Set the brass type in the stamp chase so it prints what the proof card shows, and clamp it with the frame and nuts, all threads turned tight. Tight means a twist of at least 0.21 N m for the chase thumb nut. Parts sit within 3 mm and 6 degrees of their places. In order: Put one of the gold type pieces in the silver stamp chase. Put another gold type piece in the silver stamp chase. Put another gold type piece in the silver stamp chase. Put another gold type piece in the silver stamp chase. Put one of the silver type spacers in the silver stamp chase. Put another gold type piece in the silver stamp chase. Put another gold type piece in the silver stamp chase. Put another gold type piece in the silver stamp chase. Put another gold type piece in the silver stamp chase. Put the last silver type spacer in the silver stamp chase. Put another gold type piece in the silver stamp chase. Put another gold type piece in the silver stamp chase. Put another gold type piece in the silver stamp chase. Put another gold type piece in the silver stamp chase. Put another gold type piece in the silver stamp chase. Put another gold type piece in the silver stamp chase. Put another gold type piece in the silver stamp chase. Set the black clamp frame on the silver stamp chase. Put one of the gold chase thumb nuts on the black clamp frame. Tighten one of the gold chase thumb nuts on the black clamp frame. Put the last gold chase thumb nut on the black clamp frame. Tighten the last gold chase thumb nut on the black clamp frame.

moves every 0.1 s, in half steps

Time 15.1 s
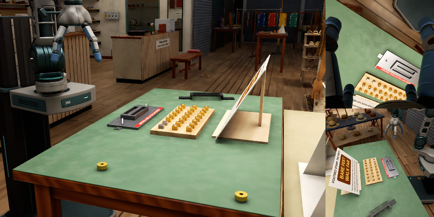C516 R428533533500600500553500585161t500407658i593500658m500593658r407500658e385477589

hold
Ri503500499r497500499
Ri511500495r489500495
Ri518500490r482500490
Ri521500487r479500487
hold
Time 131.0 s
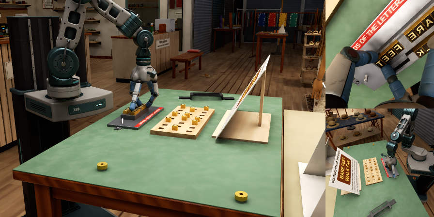C516 R480589589500600500406500533016t500483658i619500642m500517658r384500645e425480572

Rt500496499
Rm500504500
hold
hold
R501498501t500498501i501500499m500504501r498500498
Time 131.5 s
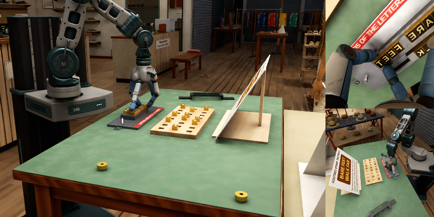C516 R480589589500600500406500533023t500479657i619500642m500521657r384500645e425480572

R503484500i503500497m500504501r495500496
R508470500t500498500i504500497m500502500r494500495
R525472496r494500495
R548482495i502500498m500499500
R575492493i502500498m500499500
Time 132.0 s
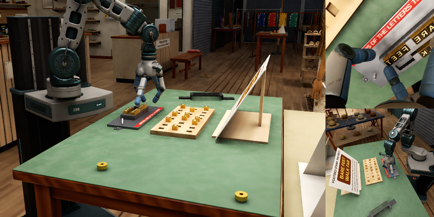C516 R488583588500600500406500533028t500477657i623500639m500524658r377500639e427480571

R593498490r498500498
R604500490
R607500490r499500499e581536509
R607498490
R603498488
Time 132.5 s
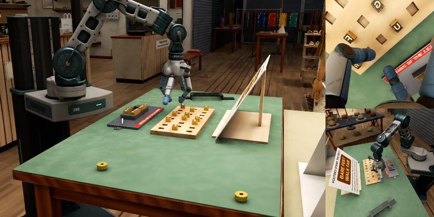C516 R515583585499600500406499533028t500477657i624500638m500523658r376500638e448488574

R594500492
R576504494
R548514495
R524522498
R510516498
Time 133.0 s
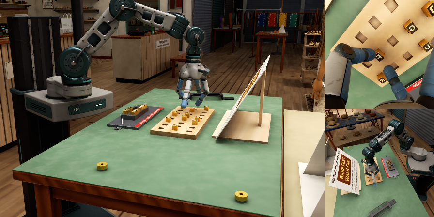C516 R529586584499600500406499533028t500477657i624500638m500523658r376500638e462495576

hold
R500500500
hold
hold
R500510500t500502500i499500500m500496499r501500501
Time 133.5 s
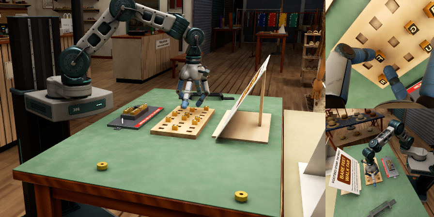C516 R529587584500600500406500533027t500477657i624500638m500523658r376500638e462495576

R500520500i498500502r504500503
R500524500i499500500m500497499r501500501
R500520500i501500499m500501500r499500499
R499512501
hold
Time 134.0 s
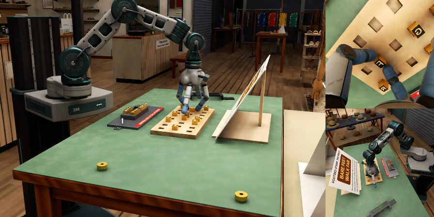C516 R529591584500600500406500533024t500479657i624500638m500521657r376500638e464497576

hold
Rt500504500m500496500
hold
Rt500505500
Rt500505500m500496500
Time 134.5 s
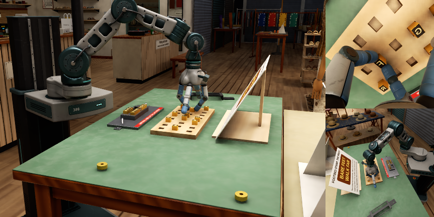C516 R529591584500600500406500533017t500483657i624500638m500518657r376500638e464497576

Rt500501500m500496500
Rt500501499m500498499r501500501
R499498499i498500502m500498498r504500503
R500486500t500502498i497500503r505500505
R500468500t500503499m500497499r506500505
R494454500i497500502
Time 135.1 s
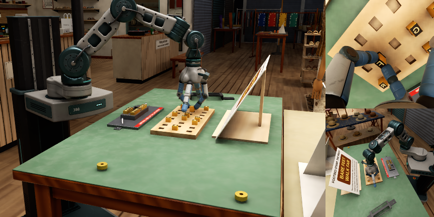C516 R529588584500600500406500533016t500483657i622500640m500518657r380500642e463495576

R486452498
R466464499
R443478500i496500503m500496498r501500501
R421488501
R405494500
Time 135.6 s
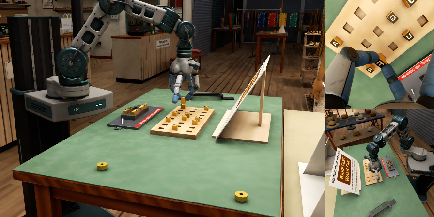C516 R518580584501600500406501533015t500484657i617500643m500518657r383500644e451488574

R398498499
R397498500
R397496500
R395496499
R395498499
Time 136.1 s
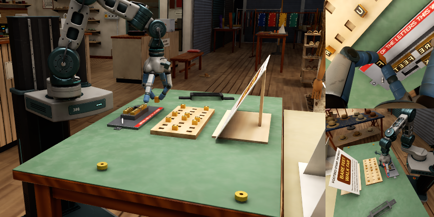C516 R491579584501600500406501533015t500484657i616500644m500517657r384500645e428480570

R401498499
R415498501
R434502501
R456514500
R476522500
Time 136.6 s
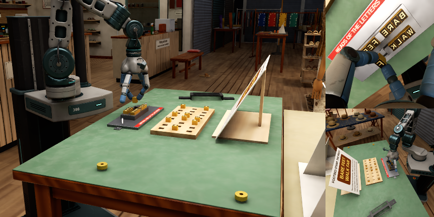C516 R471580584501600500406501533015t500484657i616500644m500517657r384500645e411477567

R492516500
hold
hold
hold
hold
R503510500
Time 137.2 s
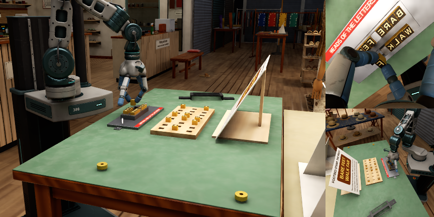C516 R470583584500600500406500533015t500484657i616500644m500517657r384500645e412477567

R503520500
R500524500
R500518500
R497510497
R498502496
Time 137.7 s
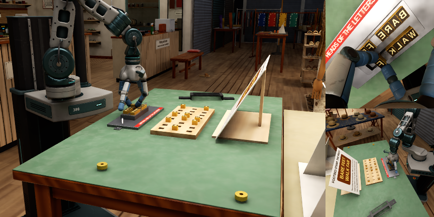C516 R470587584500600500406500533015t500484657i616500644m500517657r384500645e415478568

R498500496
hold
hold
hold
Rt500501500m500498499
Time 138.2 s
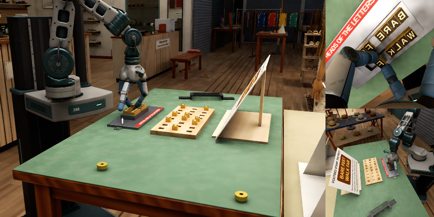C516 R470587583500600500406500533015t500484657i616500644m500517657r384500645e414478568

Rt500501500m500500501
Rt500498500m500502500
Rt500497500m500502500
hold
Rt500498500
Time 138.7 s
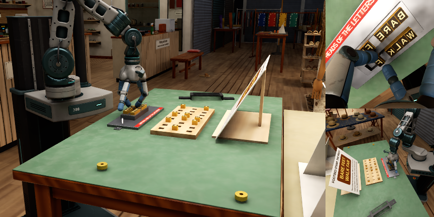C516 R469587583500600500406500533018t500482657i616500644m500520658r384500645e414478568

R503490500t500495501m500503500
R506474500t500494501
R517470502t500495500i502500499r498500499
R538478503t500498500i505500496r495500496
R565490506i506500495r494500495
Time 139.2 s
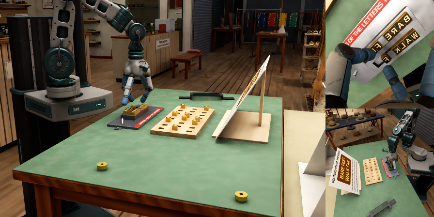C516 R475582584500600500406500533027t500476658i619500642m500522658r381500643e415478568

R590498509i505500496r495500495
R602502510i504500497
R609502508r498500498
R611502509
R612502511r499500499e591538519
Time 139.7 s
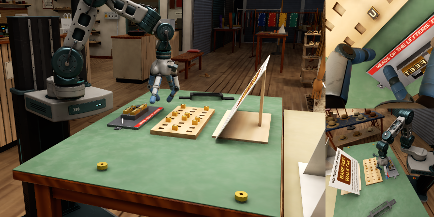C516 R503582586499600500406499533027t500476658i624500638m500523658r377500638e438483573

R612502511
R612502508
R614502509
R612502511
R602502510
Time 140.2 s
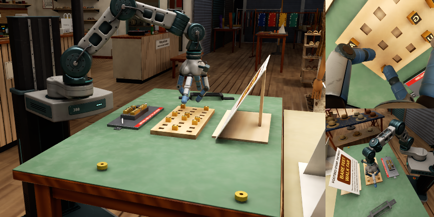C516 R532583588499600500406499533027t500476658i624500638m500523658r376500638e462494578

R588502508
R565510506
R540520504
R518522501
hold
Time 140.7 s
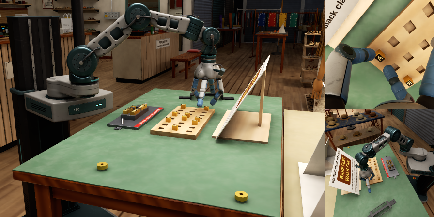C516 R545586589500600500406500533027t500476658i624500638m500523658r376500638e475503581

R500502500
hold
hold
R500510500t500501499m500499499
R499520501t500503499i499500501m500496499r501500502
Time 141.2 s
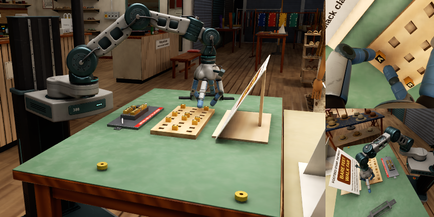C516 R545588589500600500406500533026t500477657i624500638m500522657r376500638e475503581

R499524501t500501500i500500499m500499500r499500500
R500520500t500502499i499500501m500497499r502500502
R499512499t500500501i501500499m500501501r499500499
hold
R500500500t500500501
Rt500505500m500495500
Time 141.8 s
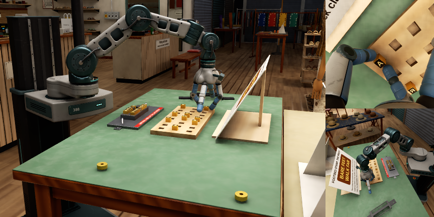C516 R544591589500600500406500533024t500478658i624500638m500521658r376500638e476504581

Rt500506500
Rt500506500m500494500
Rt500506500m500494500
Rt500502498i499500501m500496498r502500502
Rt500502498i497500503r505500504
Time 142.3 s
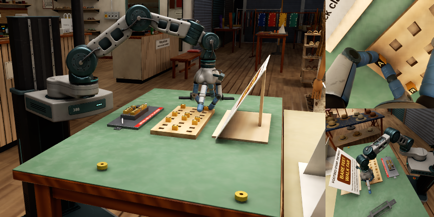C516 R545591589500600500406500533015t500484659i624500638m500517659r376500638e476504581

R500498500r505500505
R500484500i497500503
R499466499r504500503
R493454499i498500502r501500501
R484450499
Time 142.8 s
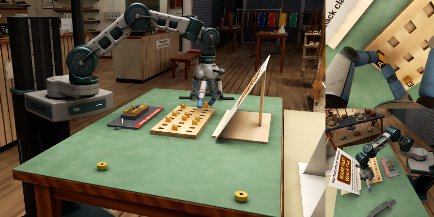C516 R544585589500600500406500533015t500483658i621500641m500517658r382500643e474502581

R462464500r502500501
R439480498r501500500
R416490497
R404494496r501500501
R395496496
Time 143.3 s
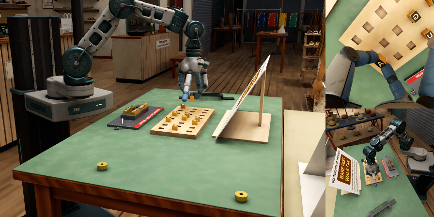C516 R527580589501600500406501533015t500483658i620500642m500517658r383500644e459492578

R392496496
R392498496
R392498496
R392498496
R392496496
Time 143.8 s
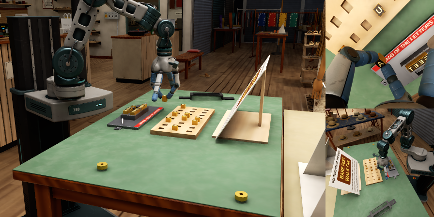C516 R499580588501600500406501533015t500483658i620500642m500517658r384500645e435482573

R394496498
R399498497
R412500498
R429502497
R455512499
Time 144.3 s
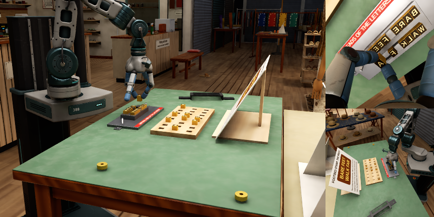C516 R474579587501600500406501533015t500483658i620500642m500517658r384500645e414478568

R476522500
R492516500
R497506500
hold
hold
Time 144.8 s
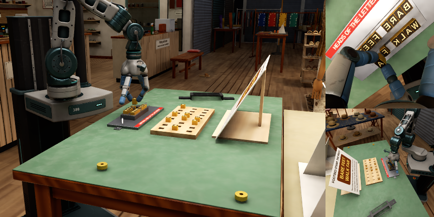C516 R471582587500600500406500533015t500483658i620500642m500517658r384500645e414478568

hold
hold
R500510500
R500520500
R499524499
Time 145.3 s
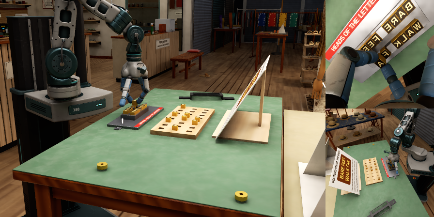C516 R471585587500600500406500533015t500483658i620500642m500517658r384500645e415478569

R499520499
R497510497
R498504496
R498500496
hold
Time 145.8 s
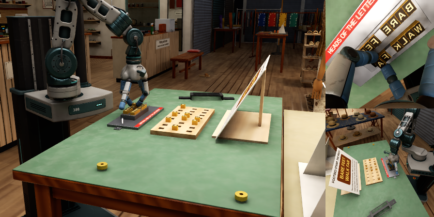C516 R471587587500600500406500533015t500483658i620500642m500517658r384500645e416478569

hold
Rt500501499m500497498
Rt500501500m500499500
Rt500499500m500501500
Rt500497500m500503500
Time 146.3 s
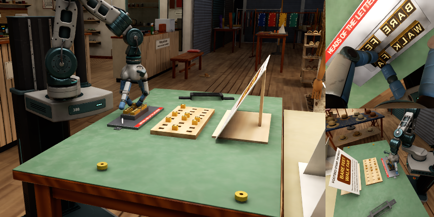C516 R471587587500600500406500533017t500483658i620500642m500518658r384500645e416478569

hold
hold
R503498500t500494501i501500500m500504500r499500499
R504484501t500494501i502500498r496500496
R509470502t500493501i503500497r494500495
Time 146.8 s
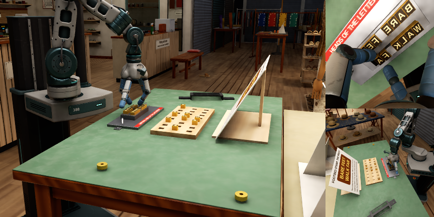C516 R471585587500600500406500533027t500477658i620500641m500522658r382500643e415478569

R527472506t500497500i504500497r494500495
R550484511t500501500r495500496
R577496516i502500498
R594500521
R606502524e592528527
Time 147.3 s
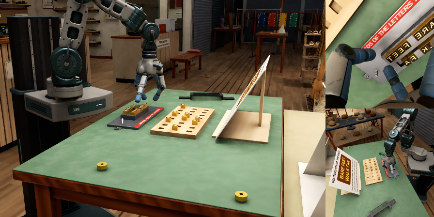C516 R489582591500600500406500533027t500477658i624500638m500523658r376500638e427480572

R607504525
R607504525
R607502525
R594502521
R574504517
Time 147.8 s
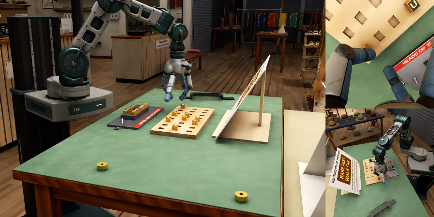C516 R516583596499600500406499533027t500477658i624500638m500523658r376500638e450488579

R549514512
R527524506
R511518502
R503506500
hold
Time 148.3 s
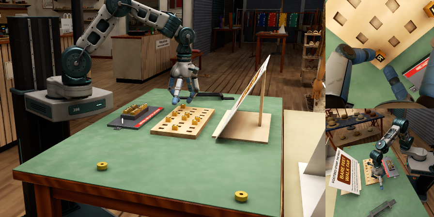C516 R521586598500600500406500533027t500477658i624500638m500523658r376500638e457491581

hold
R499510499t500503499i499500501m500496499r501500501
R499522499i498500502r502500502
R500524500t500501500i500500499m500499500r500500499
R500520500
